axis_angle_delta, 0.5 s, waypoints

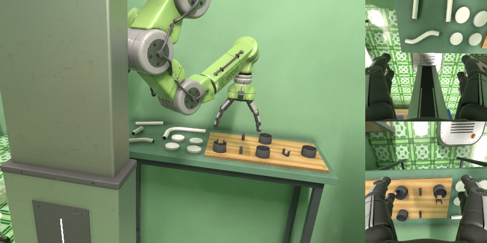R 334 -369 167, 0 0 -100, 0 100 0, 126, tips 18 -74 147, 18 74 147, -18 74 147, -18 -74 147. L 391 25 238, 0 0 -100, 0 -100 0, 126, tips 18 74 147, 18 -74 147, -18 -74 147, -18 74 147. Base. Camera -659 -350 512, 93 17 -34, 19 -98 5

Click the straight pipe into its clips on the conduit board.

right position: -0.3 -0.1 0.0; rotation: 0.39 -0.92 0.02 0.2
left position: -0.3 -0.2 0.1; rotation: 0.39 -0.92 0.03 0.2
base: 2.6 2.4 -3.4
